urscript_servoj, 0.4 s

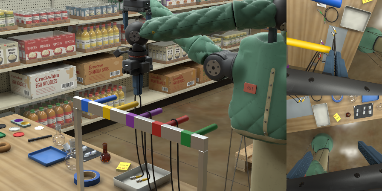R joints 0 119 35 116 -48 103 -139, 493 -417 1436, 0 0 -100, 0 -100 0, 110. L joints 129 3 -116 81 133 -77 150, 752 -198 1263, 0 0 -100, -100 7 0, 4. Torso joints 679. Camera 2023 867 1752, -74 -61 -29, -63 77 0
servoj([-0.0044, 2.0770, 0.6148, 2.0324, -0.8350, 1.8021, -2.4237]) # right
rq_move(0) # right
servoj([2.2504, 0.0600, -2.0206, 1.4223, 2.3196, -1.3522, 2.6162]) # left
rq_move(245) # left
set_torso([0.679])

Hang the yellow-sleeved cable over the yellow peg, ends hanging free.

servoj([-0.0036, 2.0765, 0.6147, 2.0338, -0.8348, 1.8020, -2.4226]) # right
servoj([2.1892, 0.0233, -2.0371, 1.2758, 2.2980, -1.3877, 2.5328]) # left
rq_move(255) # left
